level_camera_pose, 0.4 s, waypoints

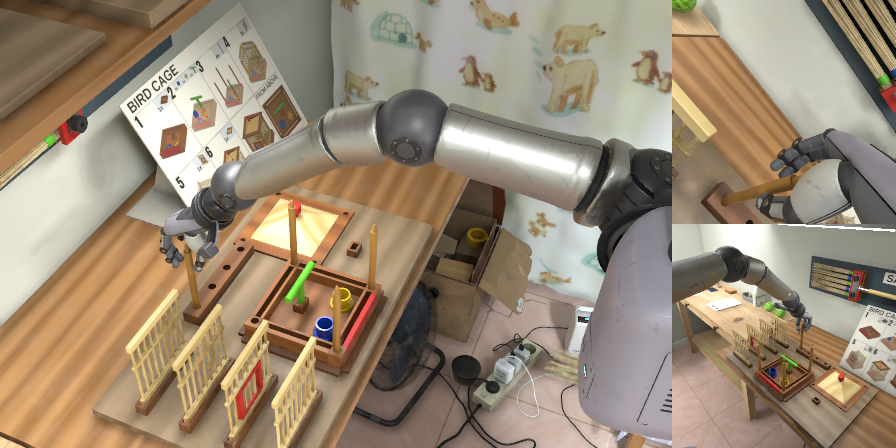R -229 875 882, 0 100 0, -92 0 40, 24, tips 13 21 104, 20 57 105, 5 58 106, -8 34 55. Base. Camera 1019, 0 67 74, 100 0 0
R443719470500600500408500540024t500500500i500500500m500500500r500500500 B500500500

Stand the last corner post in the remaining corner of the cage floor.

R443719470500600500408500540013t500505500i500494500m500494500
